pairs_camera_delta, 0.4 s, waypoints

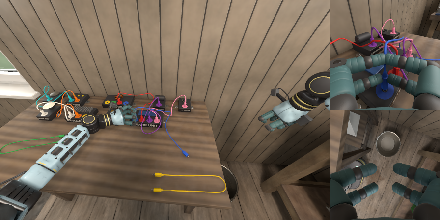R 413 64 494, -5 61 79, 97 -18 19, 22, tips 19 -19 109, 19 19 109, -19 19 109, -19 -19 109. L -143 12 657, 86 -23 45, 50 58 -64, 0, tips 19 5 107, 19 -5 107, -19 -11 107, -19 11 106. Base. Camera 528, 0 -74 -68

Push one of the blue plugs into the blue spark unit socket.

R: position x=-1 y=-1 z=+0 rotation rx=-0.1 ry=+0.0 rz=+0.0 grip=+1 thumb thumb_x=+0 thumb_y=+0 thumb_z=+0 index index_x=+0 index_y=+0 index_z=+0 middle middle_x=+0 middle_y=+0 middle_z=+0 ring ring_x=+0 ring_y=+0 ring_z=+0 | L: position x=-6 y=+13 z=+9 rotation rx=-0.2 ry=+0.2 rz=+0.2 thumb thumb_x=+0 thumb_y=-14 thumb_z=-13 index index_x=+0 index_y=+20 index_z=-23 middle middle_x=+0 middle_y=+20 middle_z=-20 ring ring_x=+0 ring_y=-21 ring_z=-20 | base forward=+0 left=+0 turn_left=+0.0
